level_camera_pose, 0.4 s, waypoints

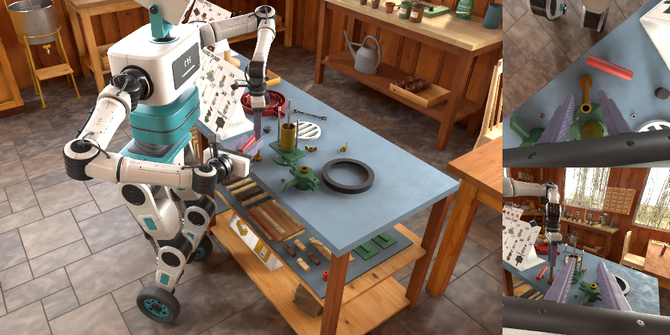R -5 700 1087, 46 14 88, 89 0 -46, 40. L 15 902 1477, 0 100 0, -6 0 100, 45. Base. Camera 1037, -1 59 81, 100 1 0
R499675522546514588589500454040 L504725619500600500494500600045 B500500500

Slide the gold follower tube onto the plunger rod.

L504725619500600500494500600000
